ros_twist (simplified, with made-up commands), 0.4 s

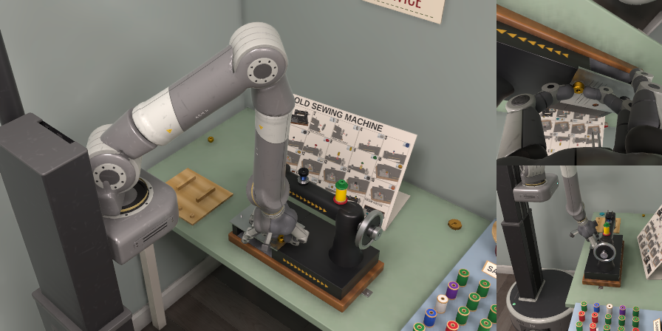R 438 -157 90, 35 13 -93, -36 93 0, 15, tips 0 -21 157, 30 97 176, 0 17 159, -30 95 176. Base. Camera -517 -943 1321, 57 54 -62, 67 -74 -2

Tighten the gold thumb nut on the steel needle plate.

twist: {linear: {x: -0.002, y: -0.002, z: 0.005}, angular: {x: 0.00, y: -0.01, z: 0.01}}
gripper: {position: 0.012}
thumb: {thumb_x: 0.000, thumb_y: -0.041, thumb_z: 0.022}
index: {index_x: 0.000, index_y: 0.000, index_z: 0.000}
middle: {middle_x: 0.000, middle_y: 0.065, middle_z: 0.037}
ring: {ring_x: 0.000, ring_y: 0.000, ring_z: 0.000}
cmd_vel: {linear: {x: 0.000, y: 0.000}, angular: {z: 0.000}}
